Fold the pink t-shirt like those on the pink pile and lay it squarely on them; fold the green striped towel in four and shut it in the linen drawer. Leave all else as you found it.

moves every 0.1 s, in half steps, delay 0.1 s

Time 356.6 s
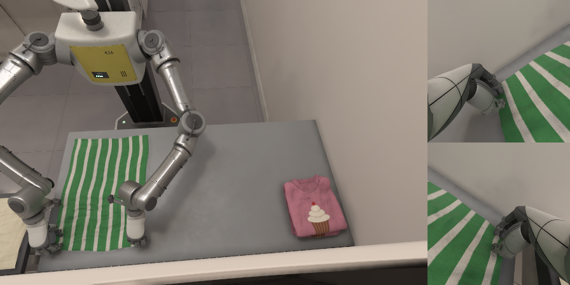C564 R351758267505600498506497400021t516534634i525571636m506572635r489569632e290678358 L429758273495600496491503600015t516463633i524432635m506431635r489431631e483703370

R499500510t503526490i498485495m500492497 L499500510t500500501i500501501m500501501r500502500
R499500510t503527488i498485495m500491497r500498500 L499500510t500501502i500502501m500503501r500503500
R501498509t500515493i499491497r500498500 L501498509t499502502i501502501m500503501r500503500
R501498509t497484506i501506502m500504503 L501500509t500499501i500505500m500505500r500504500
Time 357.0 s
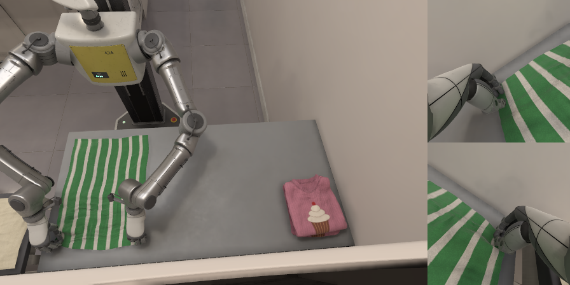C564 R351759269505600498506497400000t520554628i524563633m506562632r489566632e289678359 L428758275495600496491503600011t517461634i524434636m506433635r489435631e484703370

R501498509t497486506i501502502m500503503r500496500 L501502509t500501500i500503500m500502500
Ri501500502m500500503 L500500507t501493498i499505498m500502499r500504500
Rm500497501 Lt501485495i499509497m500504498r500504500
Rt500502500i500498500m500499500r500498500 Lt501485495i499508497
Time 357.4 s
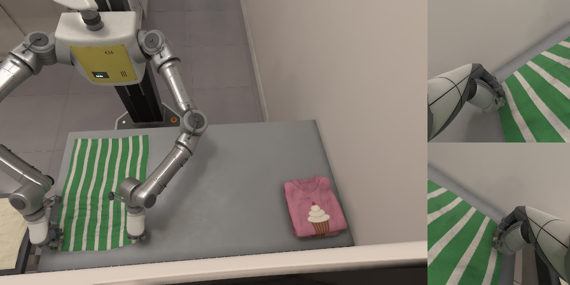C564 R351758270505600497506497400007t517541634i525565636m506563635r489562632e288678359 L428758276495600497491503600001t518456633i524440634m506437635r489440631e485703370

Rt501515495i499492497m500497498r500497500 Lt501487494i499507497m500504498
Rt503526489i498486494m500494497 Lt502478489i498514494m500506498r500501500
Rt503530484i497483492m500492496 Lt502476487i497516493m500506498
Rt502524487i497485493 Lt502477488
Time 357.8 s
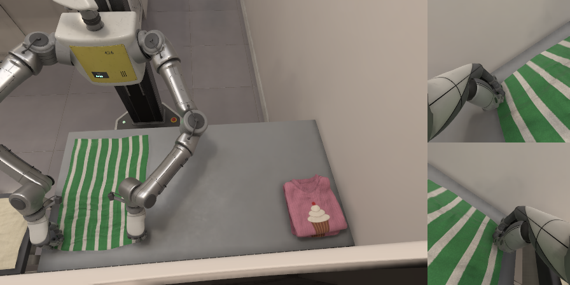C564 R351759270505600498506497400000t519551631i525560634m506559633r489559632e288678359 L428759276495600497491503600000t519449631i525441634m507443633r489442631e485703370

Rt498490504i500502501m500503503r500498500 Lt502478488m499504498r500501500
Rt498492504i501498501m500501503r500495500 Lt502478488i498518492
Rt499495504m500499503r500494500 Lt502477488r500501500
Rt500500501i500496500m500497501r500495500 Lt502477488i499519492m500503499
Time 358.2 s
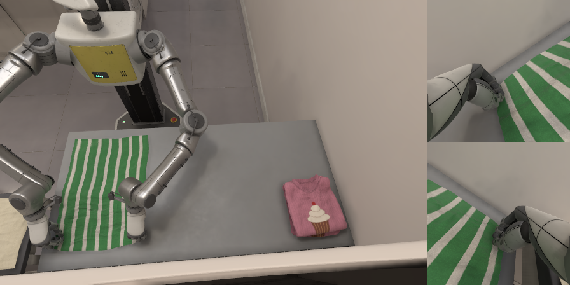C564 R351758270505600498506497400000t518546634i525560635m507558635r489556632e288678359 L428759276495600497491503600000t519448631i523439635m506444632r489443631e485703370

Rt500503501i500495500m500496501 Lt502478488r500501500
Rt501504500i500495500m500495500 Lt498508504i500501500m501496503r500503500
Ri500494499m500495500 Lt498508505i496503501m501499504r500505500
Rt501507498i499495498m500498499 Lt499506504i496505500
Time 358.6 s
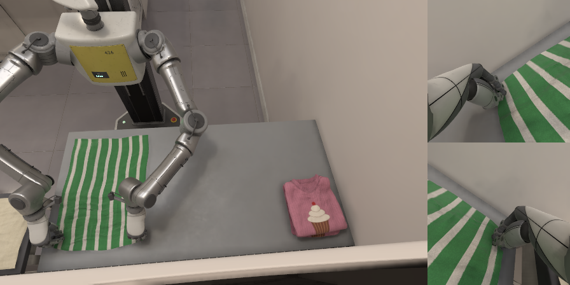C564 R351758270505600498506497400000t518546636i526557636m507553636r489552632e288678359 L428759276495600497491503600000t519448632i527440635m506444633r489445632e485703370

Rt502521492i497489495m499495497 Lt500501502i498507499m500503501
Rt504534485i495483492m499492495 Lt500499500i499508498m500504500
Rt505538480i494479490m499490494 Lt501489496i498510497m500503499
Rt505536481 Lt503475489i496517493m499507497
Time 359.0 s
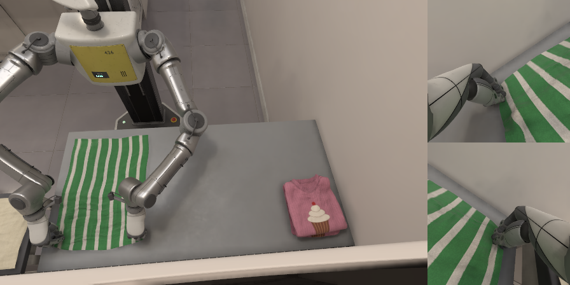C564 R351758270505600498506497400000t518550634i526557636m506551634r489552632e288678359 L428758276495600496491503600000t518452635i526442637m506447635r489448631e485703370

Rt504534482i494478490 Lt504465481i494523489m499509494
Rt504531483m500496498 Lt504467482
Rt504531483 Lt504469483m500506496
Rt504530483m500498499 Lt503471484
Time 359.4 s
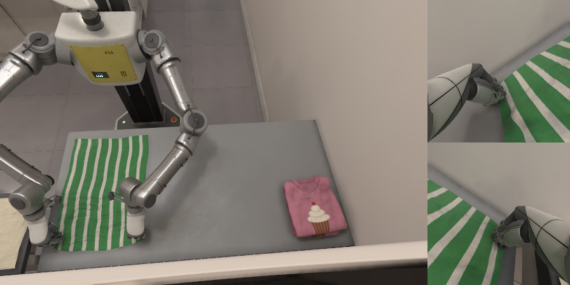C564 R351758270506600498506497400000t519554633i526560637m506545631r489552632e288678359 L428758276495600497491503600000t519447633i526441637m506453631r489449631e485703370

Rt504531483 Lt503471484
Rt504531483 Lt503471484
Rt504531483 Lt503471484
Rt504531483 Lt503471484
Rt504531483 Lt503471484
Rt504531483 Lt503471484
Rt504531483 Lt503471484
Rt504531483 Lt503471484
Rt504531483 Lt503471484
Rt504531483 Lt503471484
Rt504531483 Lt503471484
Rt504531483 Lt503471484
Rt504531483 Lt503471484
Rt504531483 Lt503471484
Rt504531483 Lt503471484
Rt504531483 Lt503471484
Rt504531483 Lt503471484
Rt504531483 Lt503471484
Rt504531483 Lt503471484
R499498503t504531483 L499498503t503471484
R499492503t504531483 L499492503t503471484
Rt504531483 Lt503471484
Rt504531483 Lt503471484
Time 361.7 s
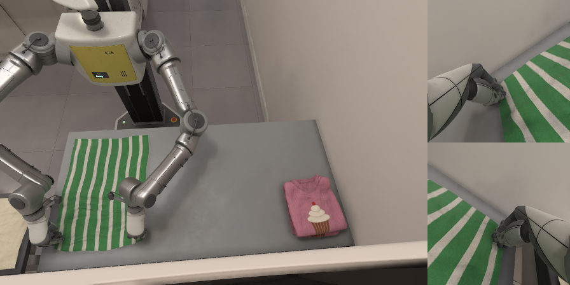C564 R351758270505600498506497400000t519554633i526560637m506545631r489552632e288678359 L428758276495600497491503600000t519447633i526441637m506453631r489449631e485703370

Rt504531483 Lt503471484
Rt504531483 Lt503471484
Rt499492501i499495498m500510504r500503500 Lt499508501i499504499m500492504r500496500
Rt498491501i499496499 Li499503499
Rt499492500i500496499 Lt499508501
Rt500498499i499495499m500505503 Lt500500499i499506498m500496502
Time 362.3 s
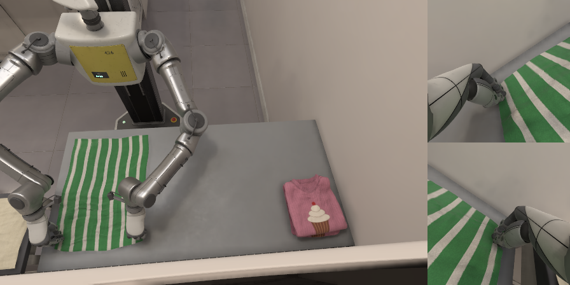C564 R351758270505600498506497400000t518550634i526559637m506549632r489554632e288677359 L428758276495600497491503600000t519450633i526441637m506451633r489446631e485703370

Rt500500499 Lt500500499i499505498
R501496502 L499496503i499504499
R501490502 L499490503t500501500m500495503
R499484503 L501484502
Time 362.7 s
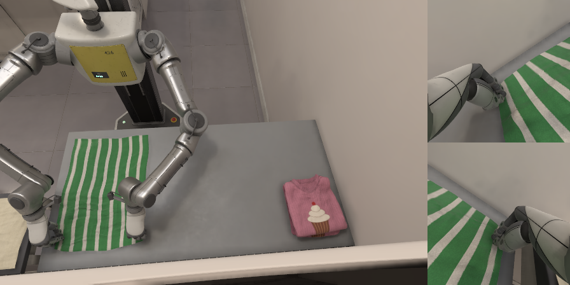C564 R351757270505600498506497400000t518548633i526557637m506549633r489555632e288677359 L428758276495600497491503600000t518451632i526442637m506451632r489445631e485703370

R500480504m500505503 L501480502
R499480503 L499478503
R501480502 L499480503
R501484502 L499484503
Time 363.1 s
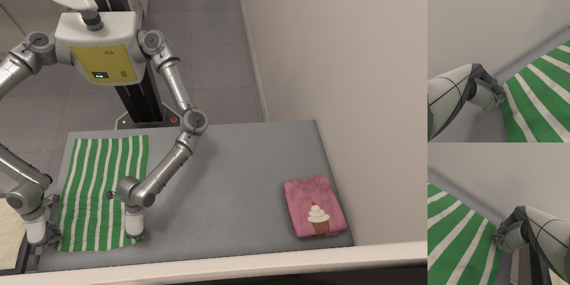C564 R351754270505600498506497400000t518548633i526557637m506549633r489555632e288675359 L428754276496600497491503600000t518451632i526442637m506450633r489445631e485701370

hold
Rm499505502 Lt500501500i500503499
hold
Ri500498499
